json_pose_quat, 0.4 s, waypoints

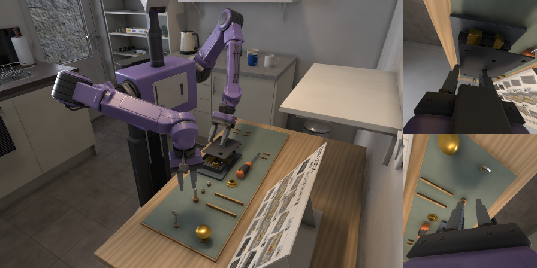R 502 -284 118, 0 1 -100, -59 -81 0, 29. L 385 6 98, 10 -61 -79, 99 16 0, 48. Base. Camera 984 -720 679, -59 63 -50, 74 67 -3
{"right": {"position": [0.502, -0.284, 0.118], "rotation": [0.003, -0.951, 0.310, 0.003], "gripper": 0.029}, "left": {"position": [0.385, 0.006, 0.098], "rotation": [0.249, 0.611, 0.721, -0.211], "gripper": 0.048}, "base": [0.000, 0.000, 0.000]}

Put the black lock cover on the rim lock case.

{"right": {"position": [0.503, -0.284, 0.116], "rotation": [0.002, -0.951, 0.308, 0.001]}, "left": {"position": [0.385, -0.001, 0.087], "rotation": [0.255, 0.594, 0.735, -0.207], "gripper": 0.037}}
